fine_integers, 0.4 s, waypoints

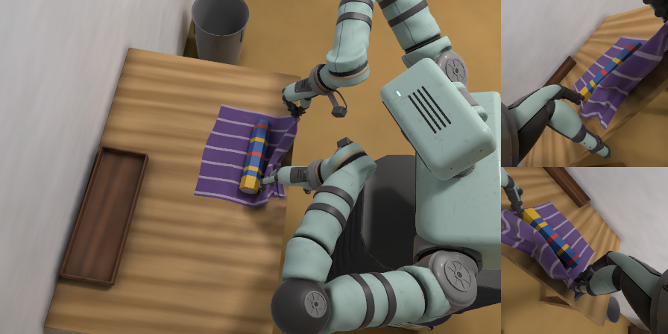R 462 -132 849, -18 1 -98, 98 -7 -18, 0, tips 13 34 105, 19 43 106, 3 38 105. L 461 45 816, 0 0 -100, -100 -4 0, 81, tips 12 10 103, 18 -89 104, 3 -90 105. Base. Camera 567 430 1762, -2 -40 -91, -98 -15 9
46183,-13188,84869,-21977,-20508,1853,0,1274,3421,10528,1896,4255,10568,322,3834,10489,46070,4455,81579,-22585,21805,27,8060,1217,1047,10321,1791,-8881,10435,350,-8952,10541,0,0,0

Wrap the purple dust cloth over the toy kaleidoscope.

46175,-13105,84743,-21961,-20506,1842,0,1793,6929,8504,1396,1803,9170,436,2788,9858,46037,4498,81436,-22587,21803,25,8060,1230,990,10343,1801,-8909,10427,360,-9012,10529,4,7,2
